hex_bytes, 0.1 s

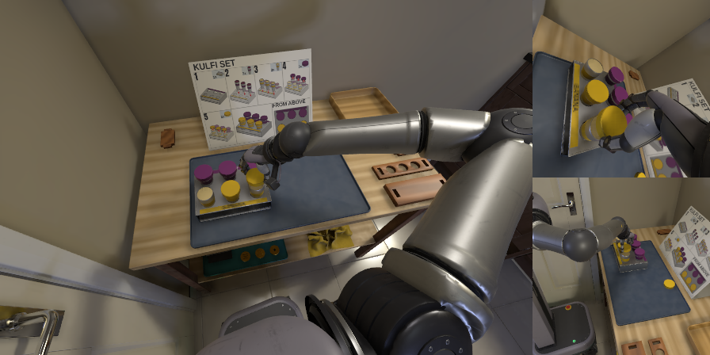R -30 479 342, 0 100 0, -84 0 54, 48, tips 13 7 105, 20 68 105, 5 66 105, -9 36 47. Base. Head -19 55. Camera 1425, 0 82 57, 100 0 0

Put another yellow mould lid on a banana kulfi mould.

7FE80186D800800800970800800800800800800800800800800800800800800800800800
